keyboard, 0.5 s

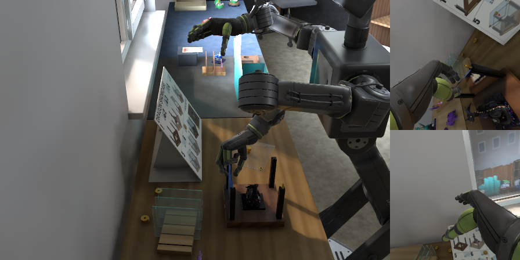R 27 477 1238, -50 47 -72, -86 -35 37, 96, tips 15 -12 123, 21 106 124, 4 106 125, -13 107 122, -28 104 102. L 93 803 995, -11 88 -46, 99 13 1, 16, tips 15 -31 124, 24 -62 125, 6 -63 125, -10 -41 62, -22 -39 58. Camera 1754, -1 54 84, 100 2 0

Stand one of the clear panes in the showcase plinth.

L> r43 x1 ring 0 0 2 little 0 1 1
